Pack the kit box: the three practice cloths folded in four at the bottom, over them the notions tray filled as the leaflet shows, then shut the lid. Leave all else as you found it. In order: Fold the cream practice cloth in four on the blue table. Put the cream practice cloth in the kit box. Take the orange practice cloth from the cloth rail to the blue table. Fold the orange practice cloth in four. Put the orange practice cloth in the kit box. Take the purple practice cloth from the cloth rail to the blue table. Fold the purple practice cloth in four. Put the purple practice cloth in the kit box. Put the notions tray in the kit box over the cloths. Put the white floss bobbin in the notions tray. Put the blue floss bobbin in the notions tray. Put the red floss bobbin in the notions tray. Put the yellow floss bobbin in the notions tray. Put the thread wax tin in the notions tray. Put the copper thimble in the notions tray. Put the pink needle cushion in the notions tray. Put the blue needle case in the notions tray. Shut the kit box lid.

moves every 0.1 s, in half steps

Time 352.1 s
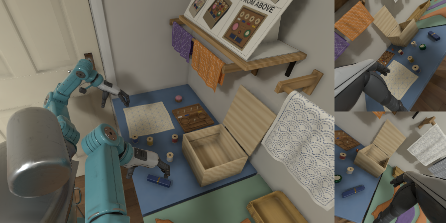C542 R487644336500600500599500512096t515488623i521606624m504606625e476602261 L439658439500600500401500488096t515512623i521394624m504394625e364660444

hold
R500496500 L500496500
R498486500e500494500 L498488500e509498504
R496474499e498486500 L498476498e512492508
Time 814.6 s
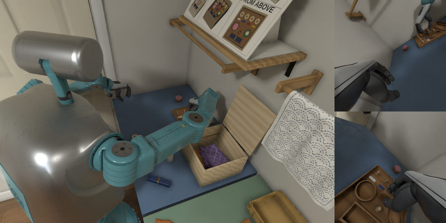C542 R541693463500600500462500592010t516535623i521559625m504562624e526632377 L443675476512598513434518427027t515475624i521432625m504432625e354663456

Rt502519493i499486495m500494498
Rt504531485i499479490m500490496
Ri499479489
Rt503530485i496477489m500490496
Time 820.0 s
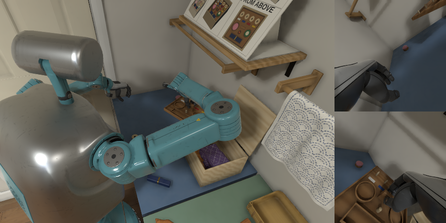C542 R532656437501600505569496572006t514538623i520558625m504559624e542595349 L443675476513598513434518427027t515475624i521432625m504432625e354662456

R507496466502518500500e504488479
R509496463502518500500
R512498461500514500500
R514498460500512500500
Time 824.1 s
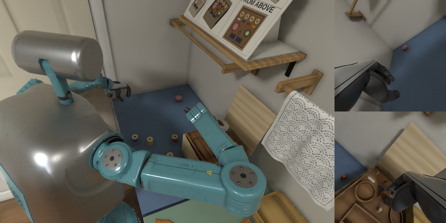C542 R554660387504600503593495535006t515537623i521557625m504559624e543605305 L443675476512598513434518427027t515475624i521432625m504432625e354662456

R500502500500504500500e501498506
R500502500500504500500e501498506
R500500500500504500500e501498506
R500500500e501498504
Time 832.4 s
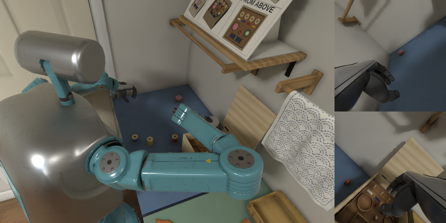C542 R548659392517598507591481537037t515521624i521573626m504573625e544602313 L452675473513598512429518432027t515475624i521432625m504432625e362662460

R488500537500492500500 B500500481
R486500538500492500500 B500500480
R484500542500492500500e502488538 B500500479
R485500544500490500500e501488541 B500500478
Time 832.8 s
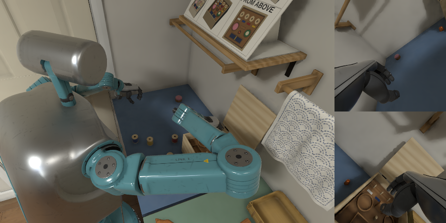C542 R548659392517598507591481537037t515521624i521573626m504573625e543600313 L460675471514598511425518436027t515475624i521432625m504432625e369662462

R483500545500490500500e501492541 B500500478
R483500547500490500500e501492541 B500500477
R481500547502490500500 B500500476
R481500547502490500500 B499500476
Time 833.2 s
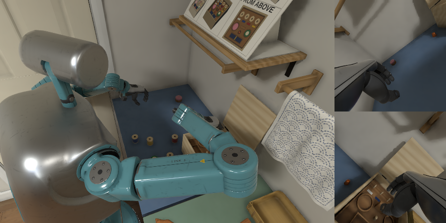C542 R548659392518598507591481537037t515521624i521573626m504573625e541598312 L469675467515598510421518442027t515475624i521432625m504432625e377662465

R484500548500490500500 B499499476
R484500548500490500500 B500499476
R483500547500490500500 B500500476
R483500547500490500500 B500500477
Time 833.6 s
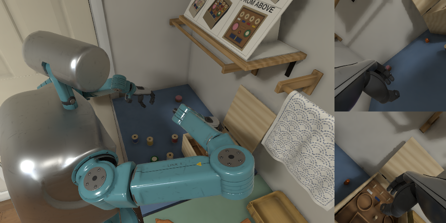C542 R548659392518598507591481537037t515521624i521573626m504573625e539598311 L478675462515598509417518448027t515475624i521432625m504432625e386662466

R481498547500490500500e497494542 B500500477
R483500545502490500500e496490538 B500500478
R484500542502490500500e497496533 B500500478
R484498540500492500500 B500500479
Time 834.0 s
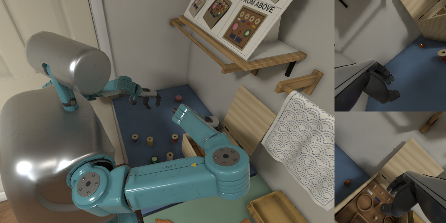C542 R548659392518598507591481538037t515521624i521573626m504573625e536597311 L485675457516598508413518453027t515475624i521432625m504432625e394662468

R486500538500492500500 B500500480
R488500537500492500500 B500500482
R489500533500492500500 B500500483
R488500531500494500500 B500500485
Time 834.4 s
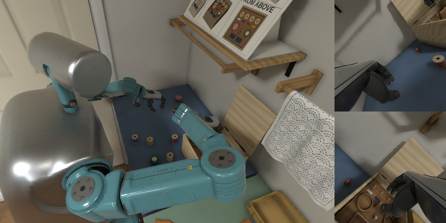C542 R548659392518598507591481537037t515521624i521573626m504573625e533598310 L491675452517598507411518458027t515475624i521432625m504432625e401662469

R490500529502494500500 B500500486
R491500526502494500500 B500500488
R492500520500496500500 B500500489
R493500516500496500500 B500500491
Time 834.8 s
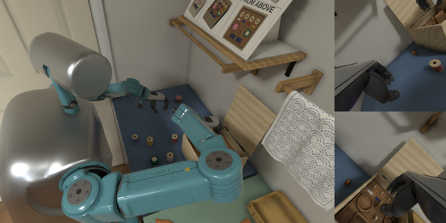C542 R548659392518598507591481537037t515521624i521573626m504573625e532599310 L495675449517598507410518461027t515475624i521432625m504432625e406662469

R497500513e498496511 B500500493
R498500511500498500500e498494509 B500500496
B500500497
R498500502
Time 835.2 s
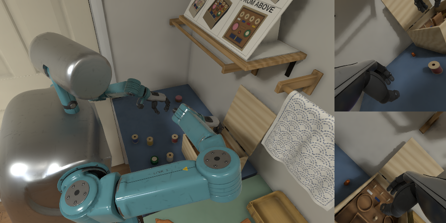C542 R548659392518598507591481537037t515521624i521573626m504573625e531598309 L497675448517598506409518463027t515475624i521432625m504432625e408662469

hold
hold
hold
hold
R490498502t500498500i500501500m500501500 L511498512500496500500t500502500i500498500m500498500
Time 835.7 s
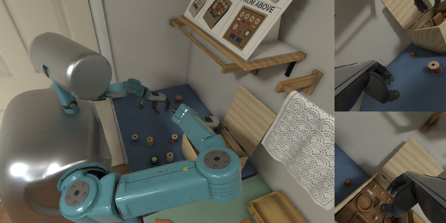C542 R548659392518598507591481537037t515521624i521573626m504573625e531598309 L497675448517598506409518462028t515475624i521432625m504432625e408662469

R476494503t500497500i500503500m500502500 L521498524500492500500t500503500i500497500m500497500
R462494506502502498500m500502500 L531496538500488500500t500503500i500497500m500497500
R452494506501502496500t500497500m500502500 L537494549500486500500m500498500
R444496504501502496500t501497500i500502500m500503500 L538494555500484502500t500503500i500497500m500497500
